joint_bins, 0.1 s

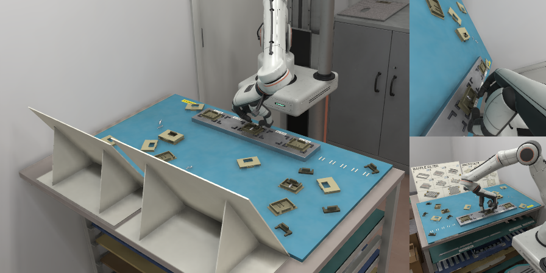R joints -34 29 97 -58 115 82, 441 181 44, -41 -2 -91, 2 -100 1, 19, tips 24 37 154, 24 94 156, 9 62 96, -14 57 86, -30 57 77. Torso joints 427. Base. Camera 1700 1137 904, -63 -60 -50, -66 75 -7

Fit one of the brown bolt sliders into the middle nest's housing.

128 128 128 128 128 128 8 128 128 128 128 128 128 128 128 128 128 128 128 128 128 128 128 128 128 128
